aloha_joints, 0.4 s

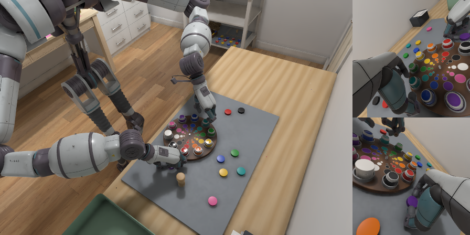R joints 46 52 -57 110 43 -49 19, 608 -176 8, 1 1 -100, 82 57 1, 15, tips 24 33 133, 26 83 134, 8 54 81. L joints 66 49 -78 116 31 -60 53, 612 102 64, 0 0 -100, -93 37 0, 28, tips 24 -24 133, 25 -92 135, 9 -55 93. Torso joints 535. Base. Camera 930 -486 846, -42 50 -76, 82 56 -8
[1.158, 0.858, -1.370, 2.026, 0.544, -1.047, 0.933, 0.24, 0.024, -0.024, 0.133, 0.025, -0.092, 0.135, 0.009, -0.055, 0.093, 0.799, 0.913, -0.994, 1.917, 0.746, -0.852, 0.324, 0.12, 0.024, 0.033, 0.133, 0.026, 0.083, 0.134, 0.008, 0.054, 0.081, 0.535, 0.000, 0.000, 0.000]

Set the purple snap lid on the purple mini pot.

[1.222, 0.964, -1.401, 1.846, 0.843, -0.763, 0.524, 0.24, 0.024, -0.024, 0.133, 0.025, -0.093, 0.135, 0.009, -0.055, 0.093, 0.800, 0.911, -0.995, 1.915, 0.746, -0.853, 0.323, 0.09, 0.024, 0.035, 0.132, 0.026, 0.079, 0.133, 0.008, 0.055, 0.079, 0.535, 0.000, 0.000, 0.000]
